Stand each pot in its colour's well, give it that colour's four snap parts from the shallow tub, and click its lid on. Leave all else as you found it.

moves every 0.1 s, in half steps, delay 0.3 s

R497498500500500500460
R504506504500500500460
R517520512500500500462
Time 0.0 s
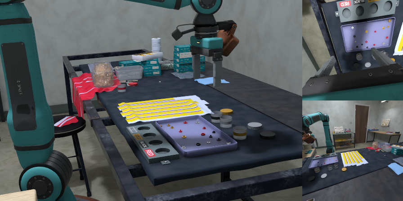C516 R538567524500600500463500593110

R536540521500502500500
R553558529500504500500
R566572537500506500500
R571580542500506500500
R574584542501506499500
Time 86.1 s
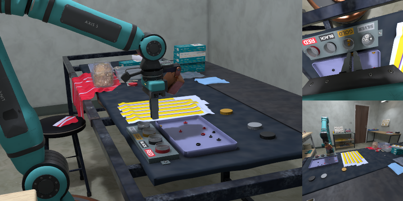C516 R496603546501600501471499596007

hold
hold
hold
hold
R499498499500500500519
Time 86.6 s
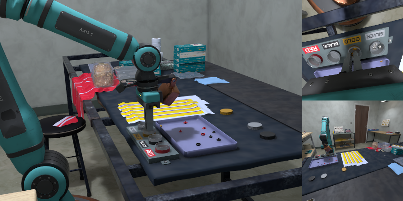C516 R494609543500600500471500596007

hold
hold
hold
hold
hold
hold
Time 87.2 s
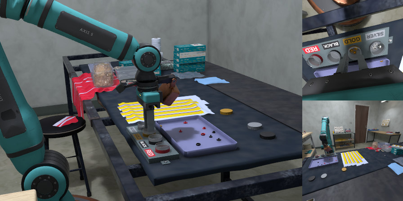C516 R494609543500600500471500596026

R500478503500500500496
R504458513
R512446541
R521450574
R529468602
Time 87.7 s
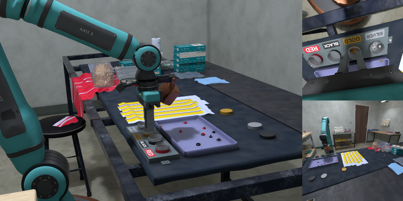C516 R494606544500600500471500596022

R536488615
R533518612
R529544600
R518558568
R509556536
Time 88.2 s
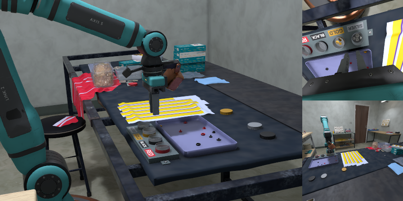C516 R500601563500600499471501596022

R501538513
R499520501
hold
hold
hold
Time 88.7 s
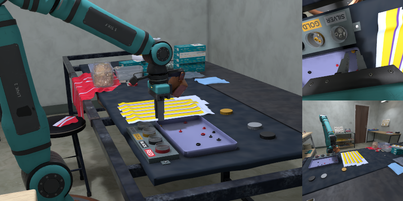C516 R502610571500600500471500596022

hold
R504498493
R510500485
R513510482
R512522483
R506526489
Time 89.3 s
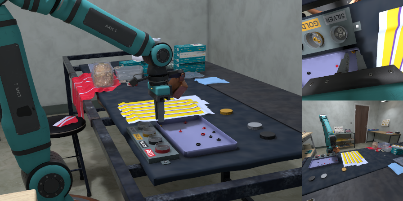C516 R503611571500600500471500596022

R503522494
R500516497
R499510499
hold
hold
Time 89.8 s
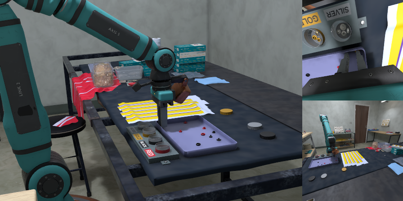C516 R505615568500600500471500596022

R501502496
R504502493
R506502489
R507502487
R507502487
R507502487
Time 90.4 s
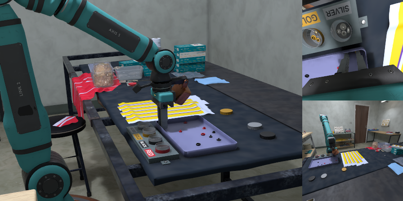C516 R505616568500600500471500596022

hold
hold
R500498497
R499496499
R496490504
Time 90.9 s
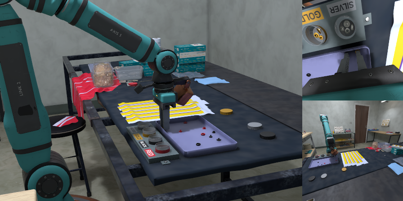C516 R507616566499600500471500596022

R491484511
R488484520
R485488525
R488494520
hold
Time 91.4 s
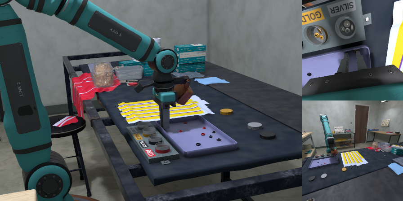C516 R506614567500600500471500596022

hold
hold
R499504499
R500510497
R499514496
R499512496
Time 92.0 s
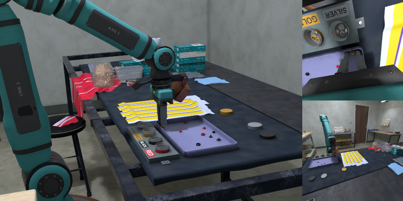C516 R505614570500600500471500596022

hold
R499502499
hold
hold
R499498499500500500478
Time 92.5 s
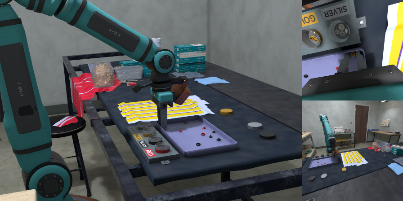C516 R505616569500600500471500596022

hold
hold
hold
hold
hold
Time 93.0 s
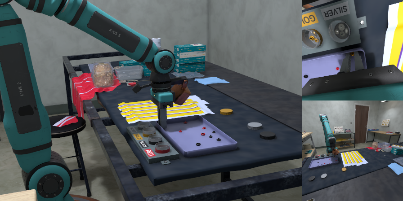C516 R505616569500600500471500596013

R499478501
R497454497
R489422483
R480408461
R463420433
R451448409
R445488397
R448520400
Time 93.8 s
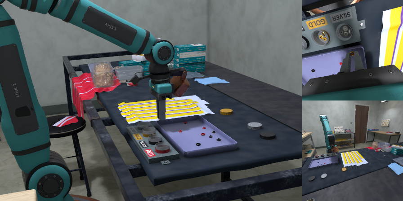C516 R503604566500600500471500596012

R460544427
R475550457
R489538483
R497520494
R499506499
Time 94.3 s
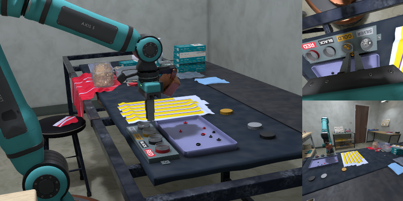C516 R494605547500600500471499596012

hold
hold
hold
R499498499501500499514
hold
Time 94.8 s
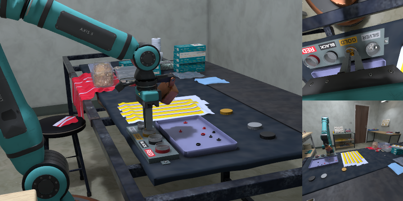C516 R493608546500600500471500596012

hold
hold
hold
hold
hold
R501480501
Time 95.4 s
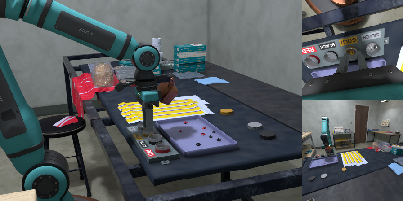C516 R493608546500600500471500596026

R510460504
R536448515
R567450527
R597468537
R611488543
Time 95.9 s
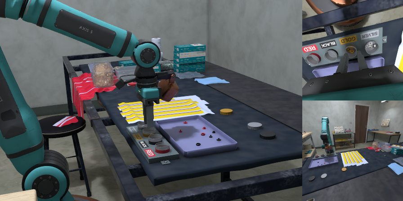C516 R495604547500600500471500596026

R607518542
R591544537
R559556524
R531556512
R510536504
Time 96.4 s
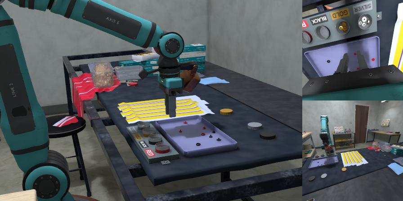C516 R516603555500600500471500596026

R501518501
hold
hold
hold
R499512499
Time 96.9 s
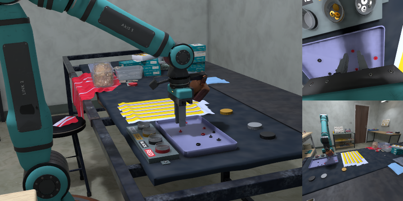C516 R520611557500600500471500596026

R499526499
R497534500
R497530500
R499518501
hold
hold
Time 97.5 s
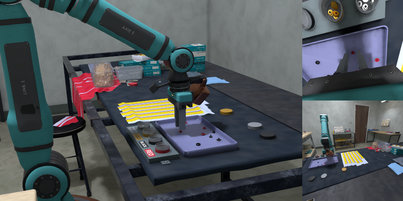C516 R520615557500600500471500596026

hold
R499498499500500500474
hold
hold
hold
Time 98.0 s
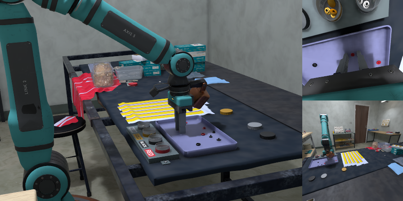C516 R520617557500600500471500596025

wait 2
R497478500
R496456496
R492428480
R485414459
R476422429
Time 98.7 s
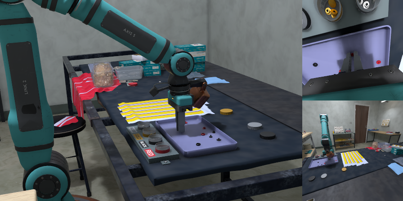C516 R519614557500600500471500596009

R466440405
R463464386
R458480379
R459494376497500500500
R457504375
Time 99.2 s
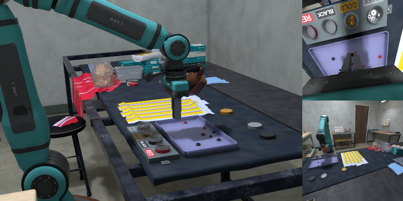C516 R515600542500600501471499596009

R460518380
R462532392
R472544422
R483548453
R492538480
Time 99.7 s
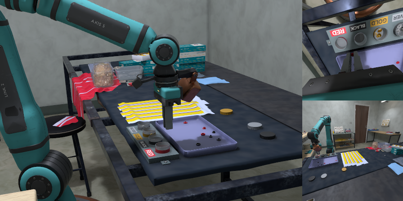C516 R507602517500600501471499596009

R496520493
hold
hold
hold
hold
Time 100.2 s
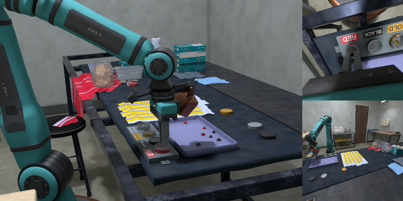C516 R505609511500600500471500596009

R500498500500500500517
hold
hold
hold
R497498500
hold
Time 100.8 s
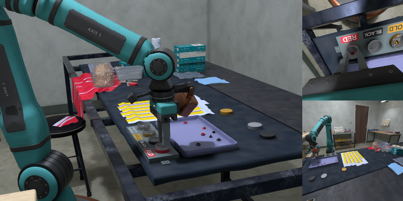C516 R505609511500600500471500596026

hold
hold
R503476506500502500500
R512456516500504500500
R537446542500508500500
R564452569500514500500
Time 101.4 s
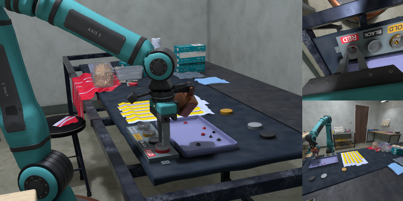C516 R505609511500600500471500596026

R583470592500518500500
R593482602500520500500
R596494605501520499500
R596504605501520499500
R593524602501520499500
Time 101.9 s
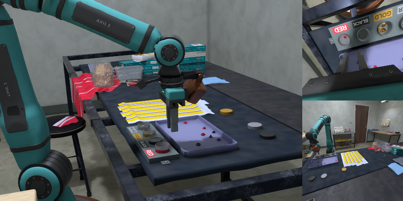C516 R516600523500600499479501598026

R583542595501520499500
R560556568501516499500
R533558540501512499500
R512542516
hold
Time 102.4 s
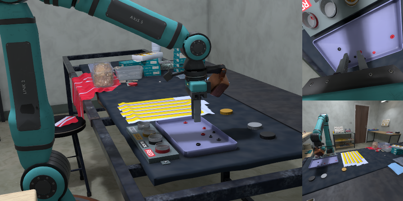C516 R534604544500600499493501600026

hold
hold
hold
R500512500
R500524500
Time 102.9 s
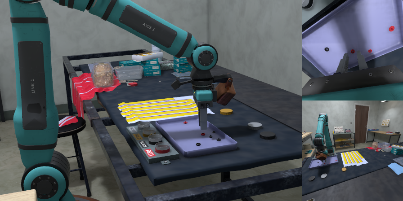C516 R537611548500600500497500600026

R500532500
R499528499
R499516499
hold
hold
hold
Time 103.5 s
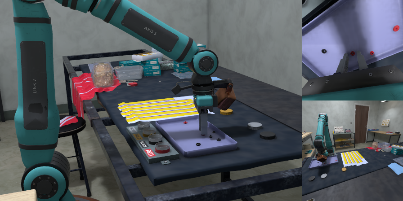C516 R538616547500600500497500600026

R499498501500500500474
hold
hold
hold
hold
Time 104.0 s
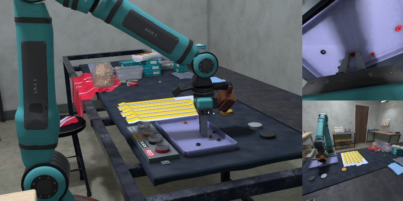C516 R538616548500600500497500600013

hold
R499476499500498500500
R494454494
R479426481500494500500
R461414462500490500500
R439424439500486500500
R422442422500484500500
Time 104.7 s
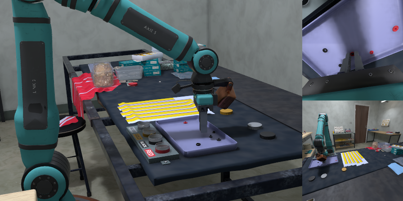C516 R537611547500600500496500600013

R411468411500482500500
R404484406499482501500
R403496405499482501500
R404504403499482501500
R407518406499484501500
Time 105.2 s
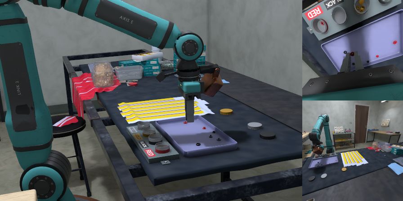C516 R522600531500600501484499599013

R415530415497484500500
R438542438497488500500
R461548462
R482538484499496501500
hold
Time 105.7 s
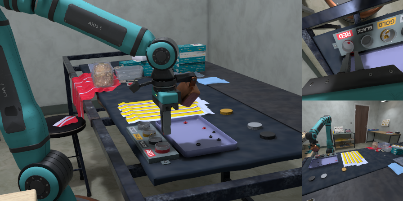C516 R504604513500600500473500596013

hold
hold
R499498499
hold
R499498499501500499514
hold
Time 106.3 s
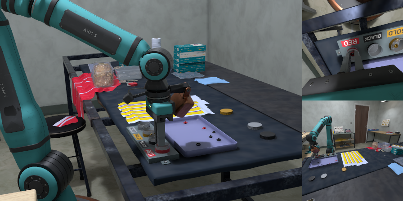C516 R502609511500600500471500596012

hold
hold
hold
hold
R501480504
R508462511
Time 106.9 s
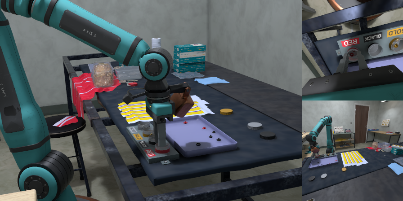C516 R502609511500600500471500596026

R528450537
R548452565
R565466588
R573478599
R576488605500500500500
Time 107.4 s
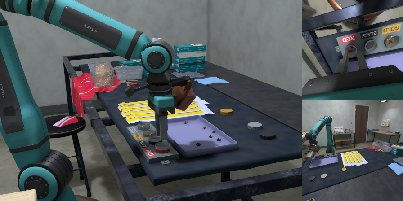C516 R506602516500600500471500596026

R577494606
R577498606
R579500608
R579504608
R577512606
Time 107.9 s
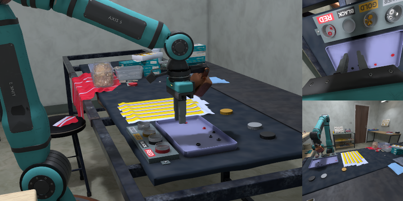C516 R522599537500600499471501596026

R572528598
R562544587
R543554562
R525554534
R508538511
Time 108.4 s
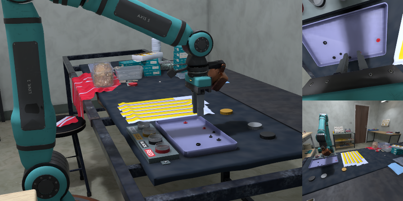C516 R537603558500600499471501596026

hold
hold
hold
hold
R499510501
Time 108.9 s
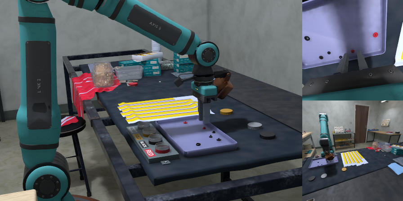C516 R540611562500600500471500596026

R499522501
R499530501
R499528499
R499520499
hold
hold
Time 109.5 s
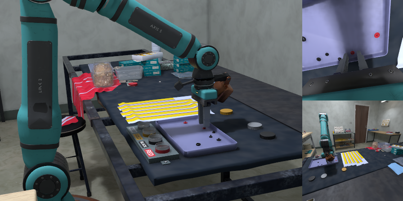C516 R540615562500600500471500596026

R497498500
hold
hold
R499498499500500500474
hold
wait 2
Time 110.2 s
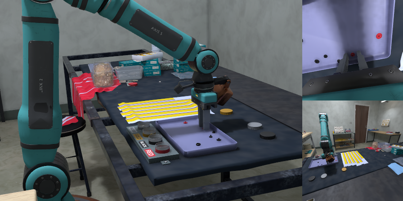C516 R540616562500600500471500596026

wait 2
R497476500
R496452496
R483424480
R468412456
R448422428
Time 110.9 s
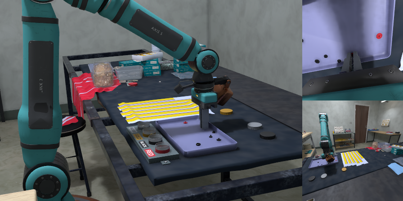C516 R540615562500600500471500596007

R434442408
R424468395
R422486390
R420494388
R419498387
